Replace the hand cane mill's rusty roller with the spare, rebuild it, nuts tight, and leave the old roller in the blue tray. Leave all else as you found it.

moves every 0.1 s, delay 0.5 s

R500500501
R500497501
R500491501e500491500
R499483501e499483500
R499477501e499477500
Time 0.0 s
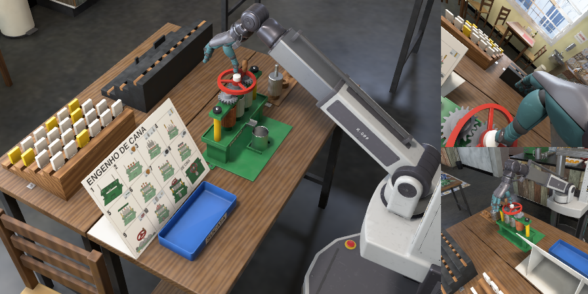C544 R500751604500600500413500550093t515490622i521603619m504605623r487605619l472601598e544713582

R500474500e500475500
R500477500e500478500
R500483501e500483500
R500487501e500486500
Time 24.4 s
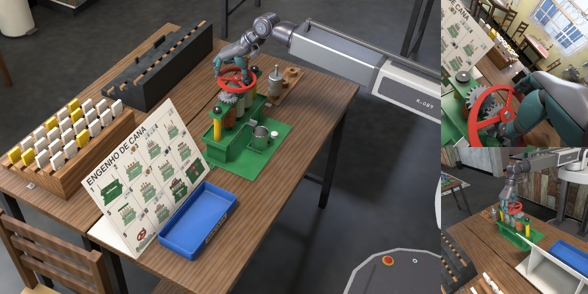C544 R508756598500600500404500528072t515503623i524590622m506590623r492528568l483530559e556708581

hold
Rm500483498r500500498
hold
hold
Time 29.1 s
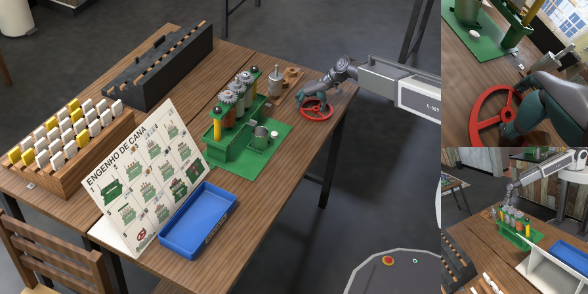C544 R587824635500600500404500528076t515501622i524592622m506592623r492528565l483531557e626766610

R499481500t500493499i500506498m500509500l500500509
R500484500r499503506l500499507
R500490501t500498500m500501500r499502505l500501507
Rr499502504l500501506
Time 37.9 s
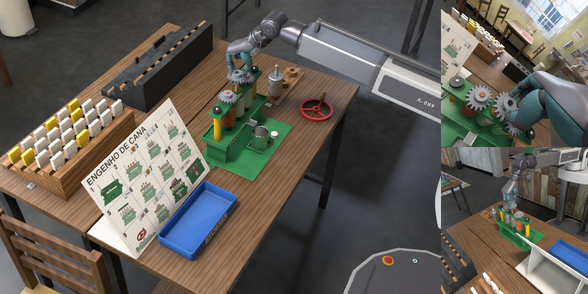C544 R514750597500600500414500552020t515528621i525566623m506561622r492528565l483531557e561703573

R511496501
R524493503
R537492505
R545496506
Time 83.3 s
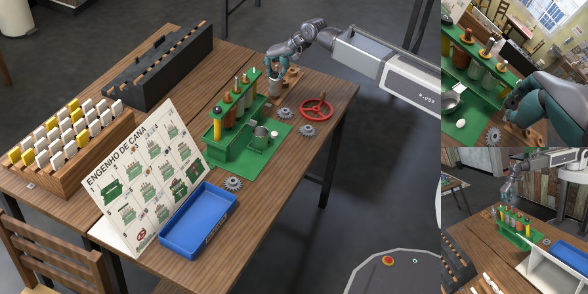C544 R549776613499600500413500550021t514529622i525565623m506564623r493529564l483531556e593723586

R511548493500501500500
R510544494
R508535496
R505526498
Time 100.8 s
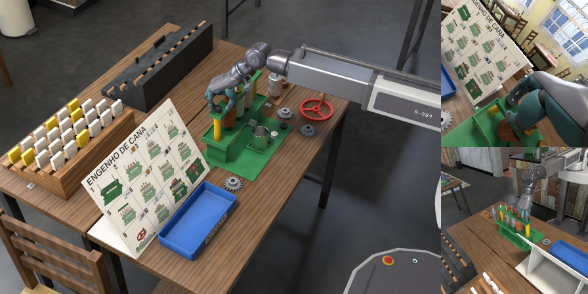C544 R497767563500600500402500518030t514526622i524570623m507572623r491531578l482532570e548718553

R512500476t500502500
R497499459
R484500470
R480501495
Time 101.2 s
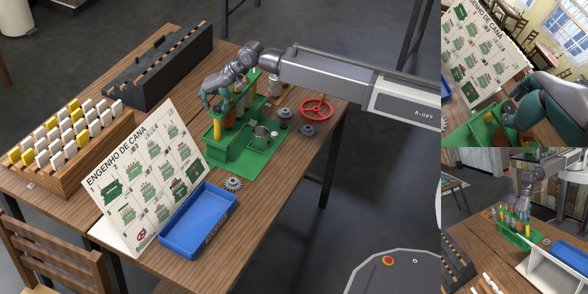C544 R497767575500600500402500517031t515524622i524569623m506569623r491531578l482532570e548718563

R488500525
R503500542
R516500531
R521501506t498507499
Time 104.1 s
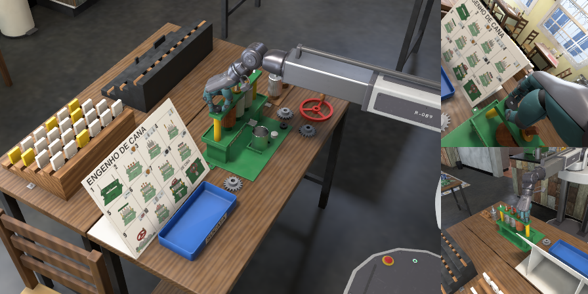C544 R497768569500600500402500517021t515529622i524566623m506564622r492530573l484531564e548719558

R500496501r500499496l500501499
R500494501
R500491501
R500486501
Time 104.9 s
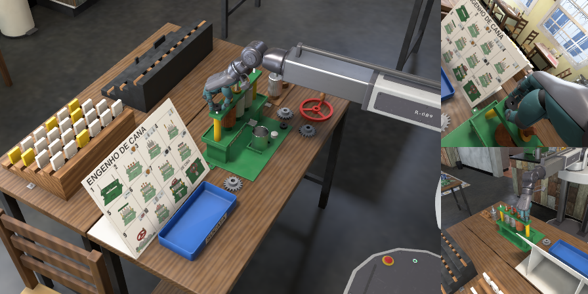C544 R497764569500600500402500517021t515529622i524566623m506564622r492528566l483531558e548716558

Rt503517494r500501498
hold
hold
R511496496500504500500
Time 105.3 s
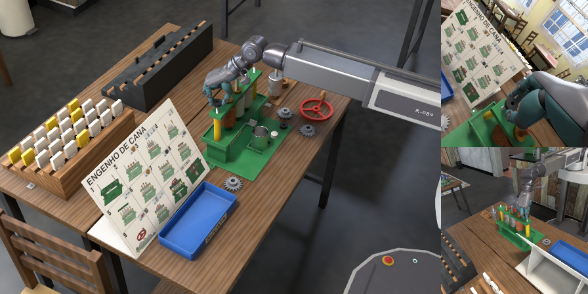C544 R497762569500600500402500517021t513528622i524565623m506564622r492528565l484531556e548713558

R522493490500508500500
R532493484500511500500
R535497482500512500500
R529509485500510500500
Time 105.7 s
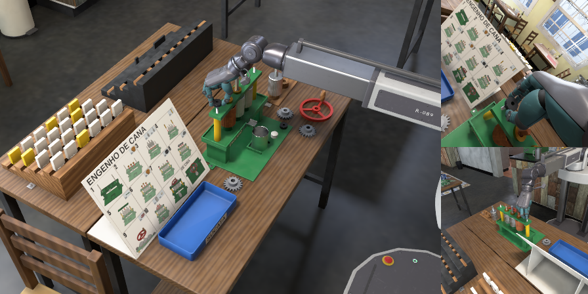C544 R497762569500600500402500517021t514528622i524565623m506564622r493529564l484531556e548714558

R521522490500507499500
R515535494500505499500
R512545495500504499500
R512550494500504500500
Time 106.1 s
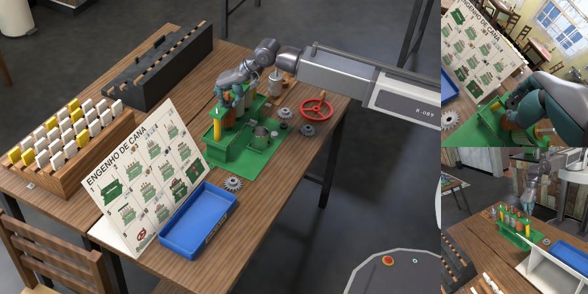C544 R509760563499600500405499532021t514528622i524565623m505564622r493529564l484531556e560712548

R512552494500504500500
R513552494500505500500
R513552495500505500500
R513552495500504500500
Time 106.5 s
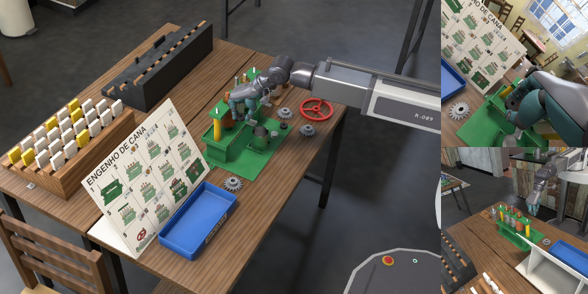C544 R518777558500600500409500541021t514528622i524565623m505564622r493529564l484531556e567724542

R512550495500504500500
R509541496500503499500t504517495l500500501
R506531497500502499500
R504522499
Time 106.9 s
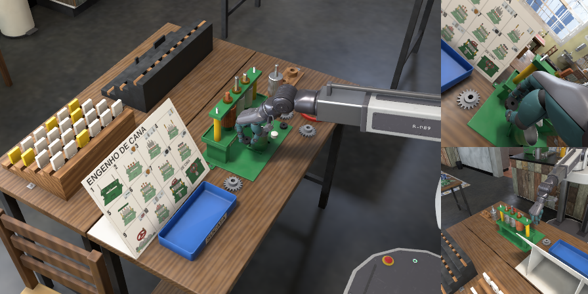C544 R523800555500600500412500548021t514528622i524565623m505564622r493529564l484531556e572743538

R502515500500501500500m501495499
R501513500
R500511500
R500507501
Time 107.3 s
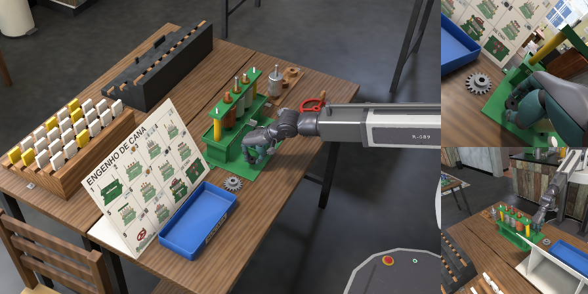C544 R527817554500600500414500551021t515528622i524565623m505563622r493529564l483531556e575759535

hold
hold
Rt502513496i499493498m500496498
R500499501t500505499i500498500m500499500
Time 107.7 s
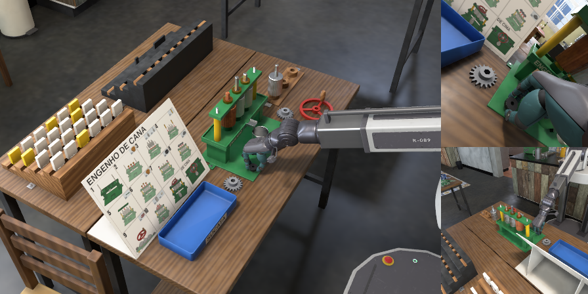C544 R527823553500600500415500552021t515528622i524565623m507564623r493529564l483531556e575764534

Rt500499500i499500500m500501500r500500501
Ri499500500r500500501
Rt500499500i499500500m500501500r500500499
R499498501t500499500i500501500r500500499
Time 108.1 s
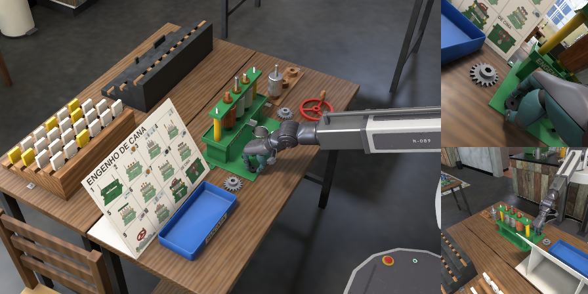C544 R528823553500600500415500552022t515528622i524566623m507564623r493529564l483531556e575764534

R499491501t500497500i500503500m500503500
R500484500t500494499i500507499m500507499r500500503l500500502
R500481500t500493499i500508499m500509499r499501507l500500505
R500483501t500496500m500507500r499501506l499501510
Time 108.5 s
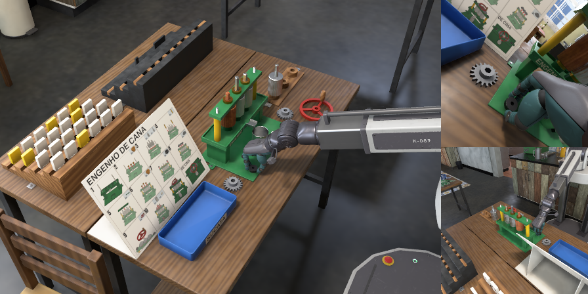C544 R528823553500600500415500552025t515526623i524567623m507565623r493529565l483531557e575764534

R500490501t500499500i500502500l499501506
Rr500501503
Rr500501503l500501502
Rl500501503
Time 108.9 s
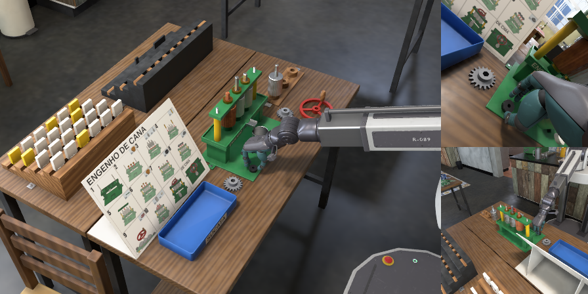C544 R527817553500600500415500552036t515521622i524573623m507572622r493529568l483531559e575759534

Rr499500504l500500504
Rt500497501i500505500m500502500r499500504
Rt500488502i499514500m499509502r499504517l500501506
Rt500478501i498523497m498520501r497523536l497512525
Rt500475499i498523496m498525500r496556542l492538536
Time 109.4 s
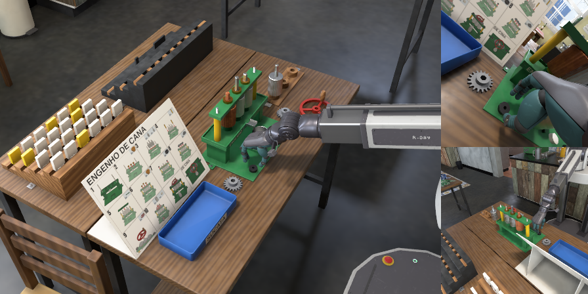C544 R527814553500600500415500552040t515520622i524575623m507575623r492531575l482532566e576757534

Rt500481498m498521498r496569526l490561526
Rr499552507l491555507
Rl497531496
Rr501508498l500514494
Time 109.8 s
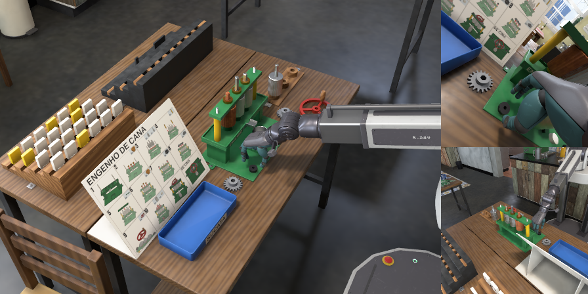C544 R527814553500600500415500552063t515509624i523588623m506584625r490536594l481533576e576757534

R500498501t500502500i500498500m500498500r500500499l501499501
R500488501t500506500i500495501m500494500r500495500l501494503
R500476502t500509500i500493502m500491500r500491500l501491504
R499462505t500510500i500492502m500489500r500490500l501492503
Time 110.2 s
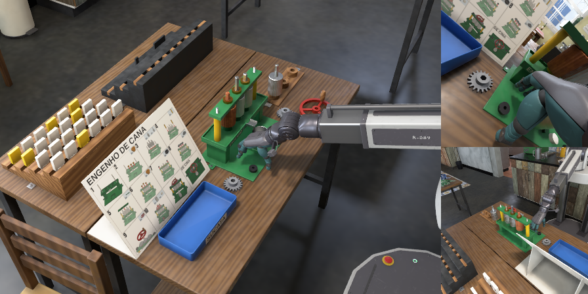C544 R527814553500600500415500552093t515490622i521603619m504605623r487603620l471596601e576757534

R497452508t500511500i500491502m500489500r500490500l500496501
R497448510499500501500t500511500i500490502m500489500r500490500l500497501
R497447511t500504500i500492501m500495500r500496500
R497446512499500500500t500502500m500496500r500497500l500501500
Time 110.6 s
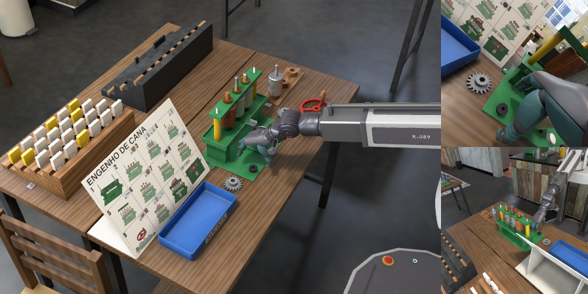C544 R527807554500600500415500552085t515497622i521597621m504598623r487598620l472591604e576752534

R496446512t500501500r500498500l500499500
R495447514499499500500t500502500
R494449517499499501500t501500500i500499500
R493453523499500501500t500502500i500500501
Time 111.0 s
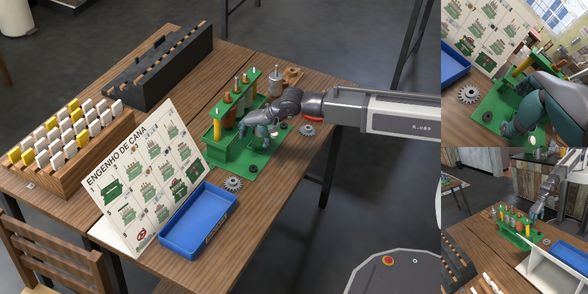C544 R526783558499600499415500552065t515507622i521586623m504587623r487588620l472587605e576734537

R492459526498500501500
R492471524
R493482521499500501500
R494491522499500501500
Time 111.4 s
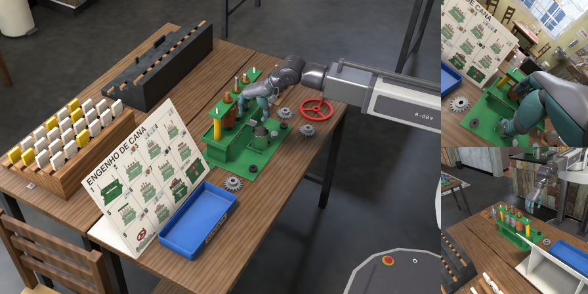C544 R524762563499600498414500551062t515509622i521585623m504585623r487586620l472586605e574714543

R493497524499499501500i500501500
R492501525498500501500
R492504526498500501500
R491508530
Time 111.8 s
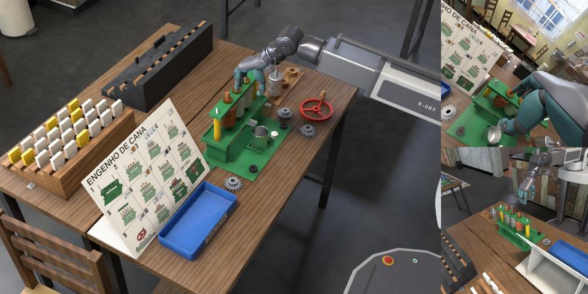C544 R521749573498600496414500551060t515510622i521585623m504585623r487586620l472586605e570703553

R490511533499500501500
R491511529498500502500
R493509523
R496505512
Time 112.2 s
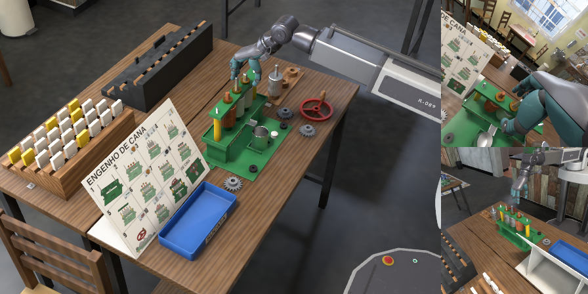C544 R517749585497600493414501550060t515510622i521586623m504585623r487586620l472586605e567703564

R499501504500500500500
hold
hold
R500500501
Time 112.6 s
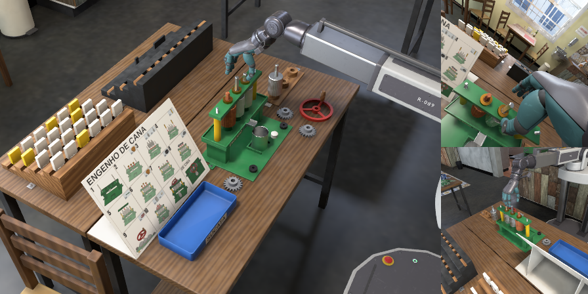C544 R514753595495599491414500550060t515510622i521586623m504585623r487586620l472586605e563706576

hold
hold
hold
R500509501
R500519501
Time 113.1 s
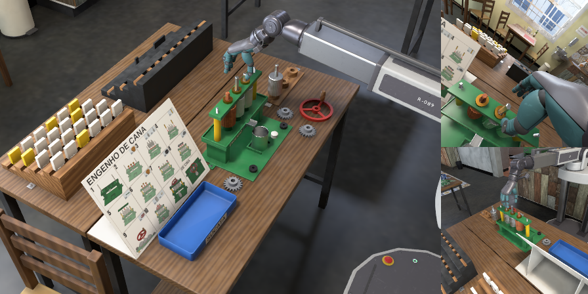C544 R514753596495599491414500550060t515510622i521586623m504585623r487586620l472586605e563707576

R500525501
R499527501
R500527500
R500523500
R500518500
R500514501
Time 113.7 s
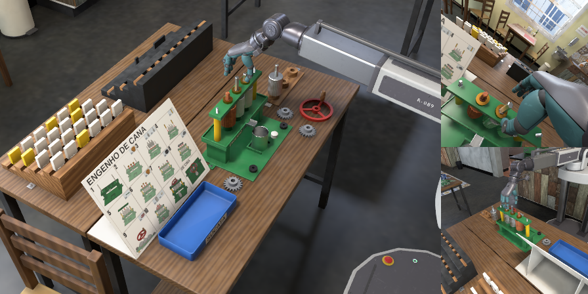C544 R514759596495599491414500550060t515510622i521586623m504585623r487586620l472586605e563713577

R500508501
hold
hold
hold
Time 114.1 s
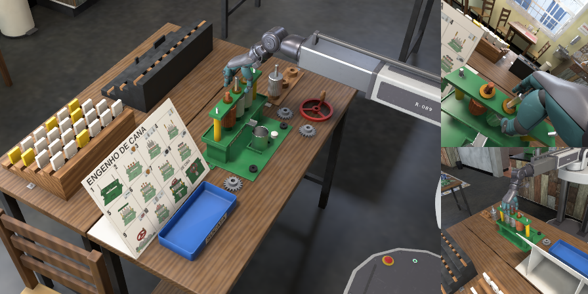C544 R514770596495599491414500550060t515510622i521586623m504585623r487586620l472586605e563721576

hold
Rt500503500m500497500r500498500l500504499
Rt500505500i500498500m500495500r500496500l500502500
Rm500495500
Rm500495500r500496500l500498501
Ri500498500m500495500r500495500l500496501
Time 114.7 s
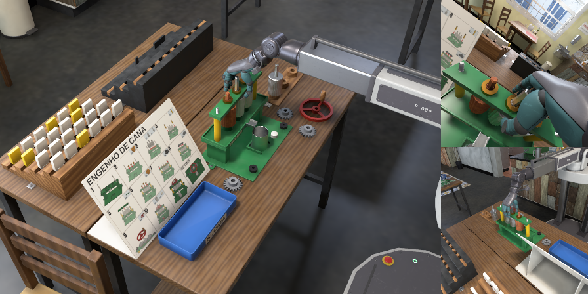C544 R514773596495599491414500550060t515511622i521586623m504585623r487586620l472587605e563723577

Ri500497500m500495500l500496501
Rt500501500m500495500r500495500l500497501
Rt500502500m500495500r500494500l500499500
Ri500498500m500501500r500494500l500499500
Rt500502500m500501500r500494500l500498501
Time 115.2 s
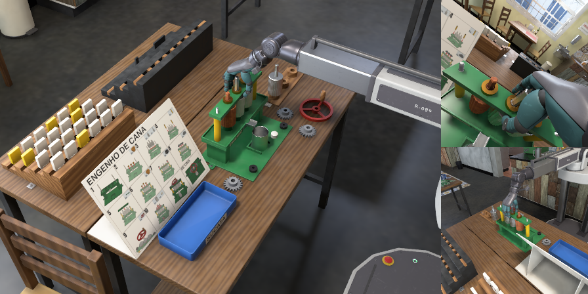C544 R514773596495599491414500550051t515515622i521584623m504578623r487580620l472587605e563723577

Rt500498500i500498500r500499499l500501500
Rl500501500
Rl500497501
Ri500498500r500499500
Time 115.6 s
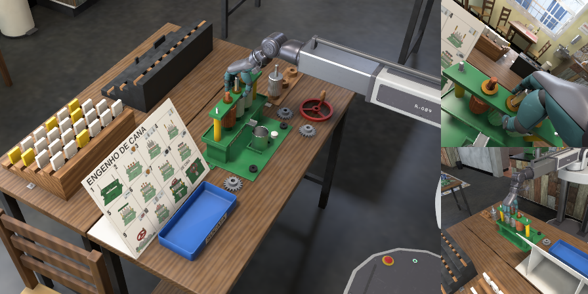C544 R513773596495599491414500550047t515516622i521581623m504575623r487575620l472584606e563723577

Rr501500500l501495501
Rr501500500l501495501
Ri500498500r500499500l500495501
Ri500494500r499500500l500495501
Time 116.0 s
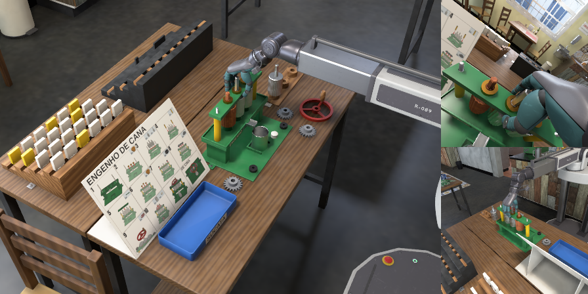C544 R513773596495599491413500550048t515515622i521579623m504576623r487575619l472583606e563723577

Ri500492500l500495500
Rt500503500i500496500m500499500l500496500
Rt501516497i500491499m500495499r500498500
Rt502528493i499484497m500492498r501496499
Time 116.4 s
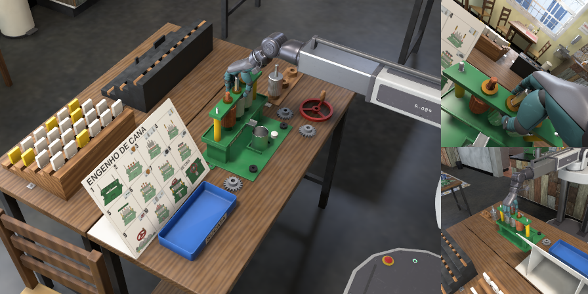C544 R513773596495599491414500550048t515515622i521578623m504577623r488576619l473577607e563723577

Rt503535488i499478495m500490497r501495499
Rt503533488m500490497r501495499
Rt503535487i499476494m500488497l500497500
hold
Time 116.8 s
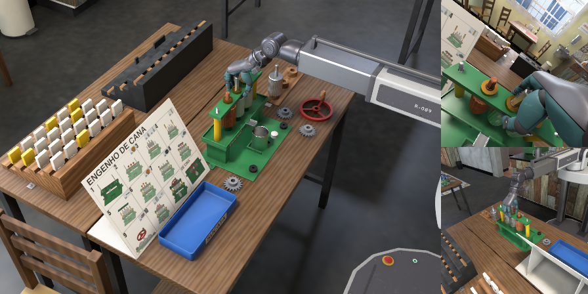C544 R513773596495599491414500550043t515517622i521575623m504576623r487576620l472571608e563723577

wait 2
R500490500
R500480500
R501472501
R501466501
R501465501
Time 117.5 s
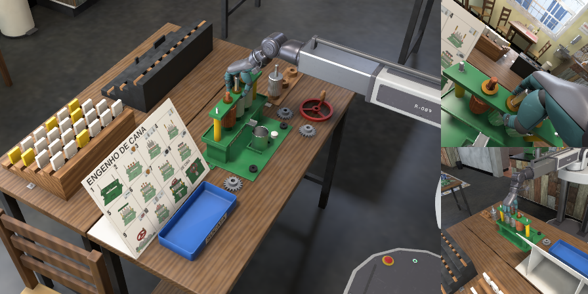C544 R513772596495599491413500550040t515519622i520574623m504574623r488575619l472568608e563723577

R500468500
R500473500
R500479501
R500488501
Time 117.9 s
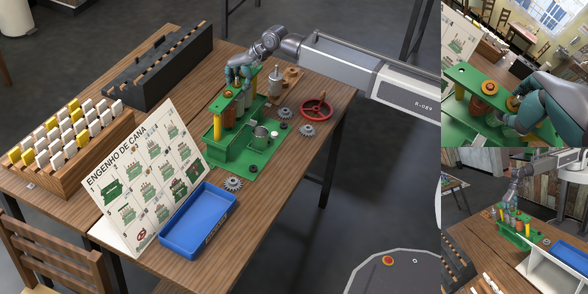C544 R514762596495599491414500550040t515519622i520574623m503574623r488574619l472568608e563714576

hold
hold
hold
hold
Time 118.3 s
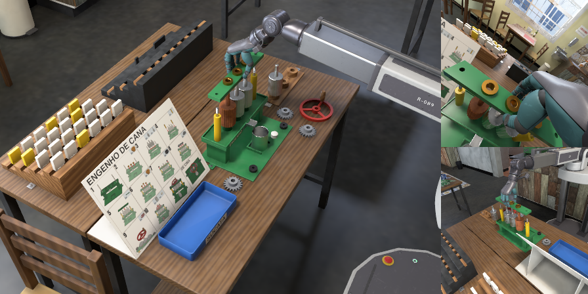C544 R513751596495599491414500550040t515519622i520574623m503574623r488574619l472568608e563705577

R504495490
R507493478
R510491469500499500500
R511491465i500477495m501489497r499496500
R509494471
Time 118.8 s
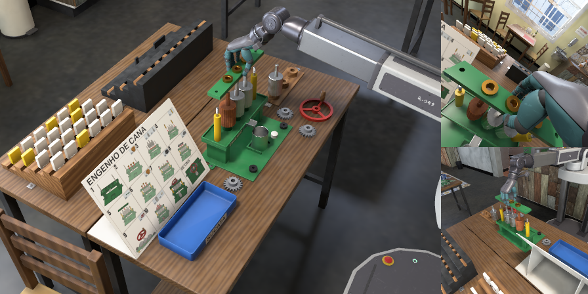C544 R513751596495599491414500550040t515519622i520574623m503574623r488574619l472568608e563704577

R506498480
R504505485
R504513486
R506523480r500495499
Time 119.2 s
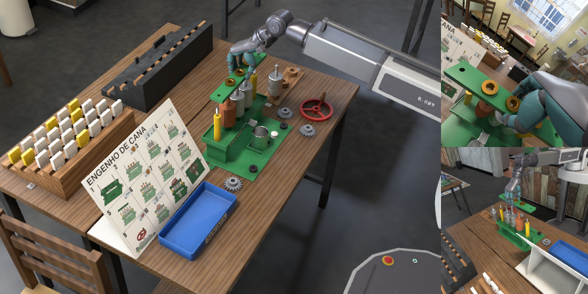C544 R517748584495599491413500550040t515519622i520574623m504574623r488574619l472568608e567702565

R508531474
R509536471
R510538469
R510538469
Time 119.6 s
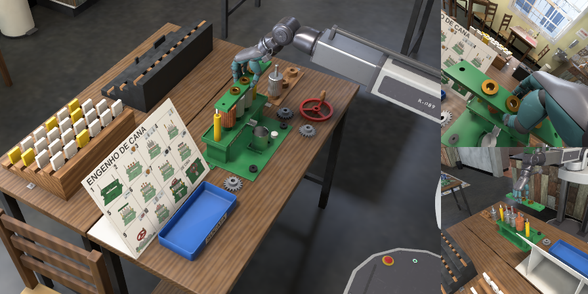C544 R519750576495599491413500550040t515519622i521574623m504574623r487574620l472568608e570705558

R510538468
R510538468
R509538468
R509538469499499500500
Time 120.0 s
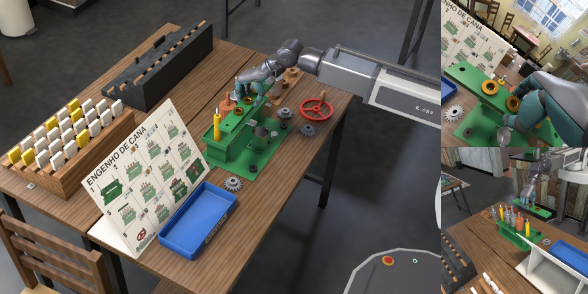C544 R523768563495599491413500550040t515519622i521574623m504574623r487574620l472568608e574719546

R510538469
R510538469
R510538468
R509537470
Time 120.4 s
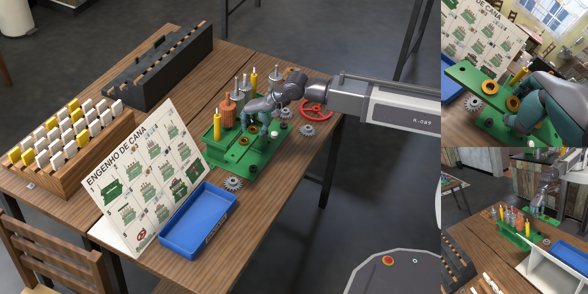C544 R527784550495599491413500550040t515519622i521574623m504574623r487574620l472568608e579734534

R509536472
R507530478
R505522485
R503516492t501535487
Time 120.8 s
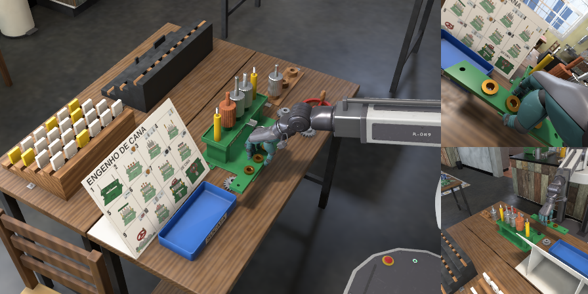C544 R531802536495599491413500549040t516519622i521574623m504574623r487574619l472568608e583748522

R502511497
R501510500
R500508501
R500504501
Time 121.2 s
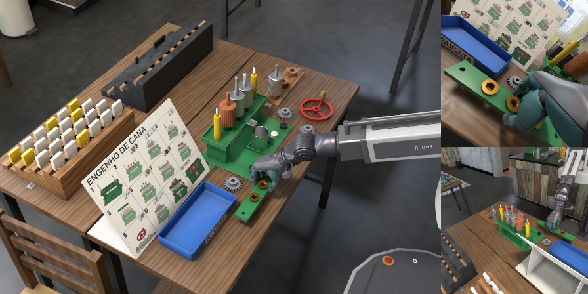C544 R534818524495599491413500549040t516519622i521574623m504574623r487573619l472568608e586760514

hold
hold
R500500501t500519495i500488498m500494498r500498500
Rt499500500i500499500m500499500r500499500
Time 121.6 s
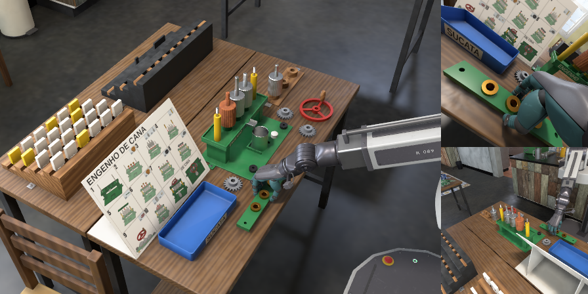C544 R534824522495599491413500549040t515519622i521574623m504574623r487574619l472568608e586765513

Rt500499500i500501500m500501500r500501500l500501500
Rm500501500
Rt500500499i500501500m500501500r500501500l500502500
R501498501i500501500m500501500r500502500l500502500
R500491501t500496500i500505500m500505500r500505500l500505500
R500483501t500494500i500508499m500509499r500508500l501509499
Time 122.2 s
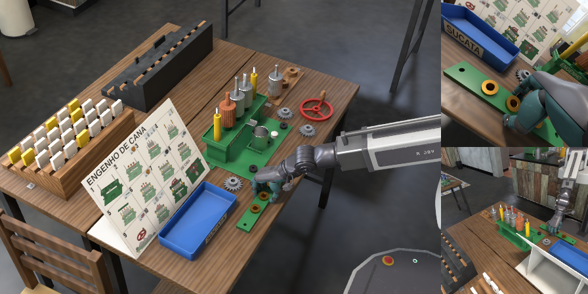C544 R534824522495599491413500549043t515517622i521575623m504575623r487574620l472568608e585765513

R500481501t500493500i500509499m500511499r501510500l501514498
R500483501i500505500m500506500r501506500l500512498
R500490501t500498500m500501500
hold
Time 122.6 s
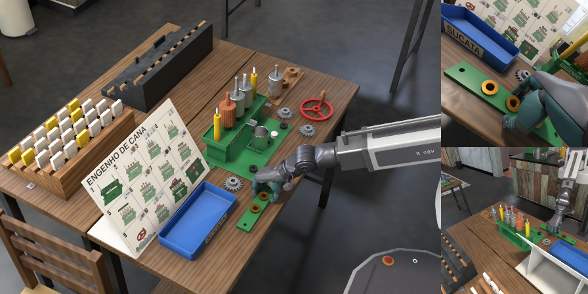C544 R534823522495599491413500549047t515516622i521578623m504577623r486577620l472571608e586764513

Rt500501500
Rl500501500
hold
Rt500498501i501502500m501501501r500499500
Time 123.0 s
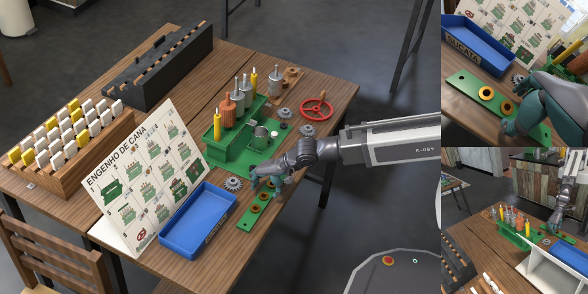C544 R535816522495599491413500549062t515509622i521586623m504586623r487586620l472586605e586758513

Rt500492501i501509499m501506501r500487498l501495501
Rt500485501i502514497m502513501r501467488l503475500
Rt500483500i502515497m502516500r502456473l507456486
Ri502510497m502514499r503463467l508457472
Rt500493499m501508499r503478471l507473470
Rr501491484
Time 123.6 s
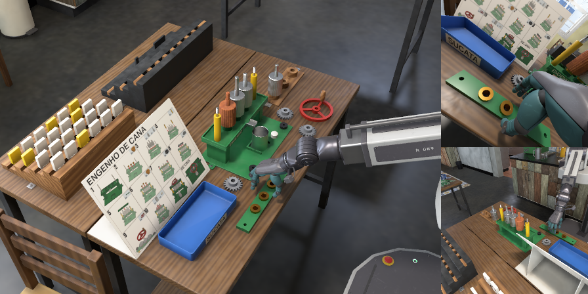C544 R535816522495599491413500549070t515505623i522591622m504589623r487578619l473583606e586758513

Rr501497493l502496488
R499498502t500502500i500499501m500498500r500499497l502498493
R496490507t500506500i500495501m500494500
R494480513501500499500t500509500i500492502m500491500
